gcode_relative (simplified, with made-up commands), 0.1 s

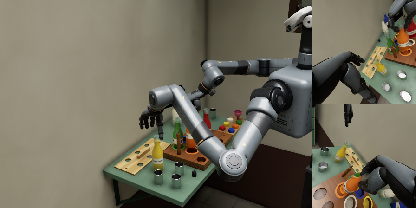R 467 220 228, 1 0 -100, 77 63 1, 15, tips 17 32 123, 25 64 124, 6 64 124, -14 43 56. L 413 483 267, 0 1 -100, -97 23 1, 96, tips 17 13 122, 29 -106 123, 6 -107 125, -18 -107 121. Base. Camera -595 1237 960, 73 -55 -41, -62 -78 -5

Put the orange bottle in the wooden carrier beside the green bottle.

T1 G91 G1 X-1.4 Y1.8 Z-3.0 A0.0 B0.0 C0.0 S0.3
